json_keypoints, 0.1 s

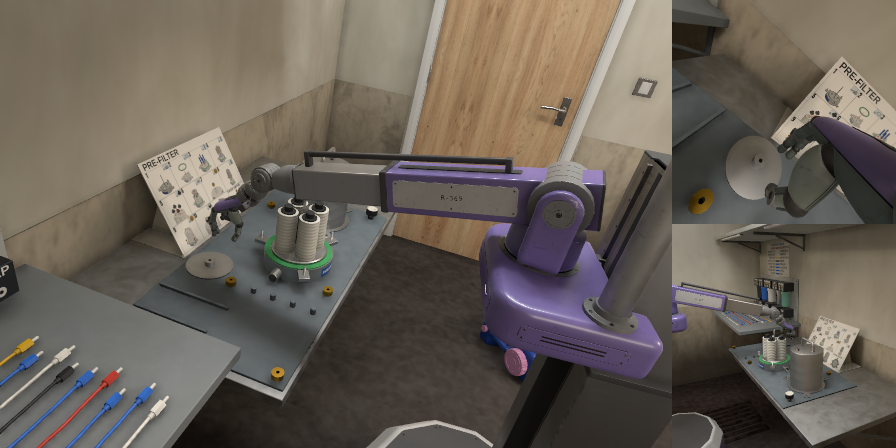R 803 -172 830, 0 0 -100, 99 -15 0, 44, tips 15 18 122, 23 77 123, 6 77 123, -8 31 78, -18 32 70. Base. Camera 341 907 1555, 12 -86 -49, -97 -22 14
{"arm": {"points": [803.1, -172.1, 950.3, 771.0, -167.5, 830.5, 834.1, -176.8, 830.2], "thumb": [14.7, 18.0, 121.9], "index": [23.4, 76.7, 122.9], "middle": [6.1, 77.1, 122.8], "ring": [-8.4, 30.9, 77.9], "little": [-17.9, 32.1, 69.7]}, "base": [0.0, 0.0, 0.000]}

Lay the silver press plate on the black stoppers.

{"arm": {"points": [840.9, -171.9, 896.9, 809.3, -167.7, 776.9, 872.5, -176.2, 776.9], "thumb": [14.8, 17.9, 121.9], "middle": [6.1, 76.8, 122.7], "ring": [-8.3, 31.1, 76.6], "little": [-17.7, 32.3, 70.3]}, "base": [0.0, 0.2, 0.000]}
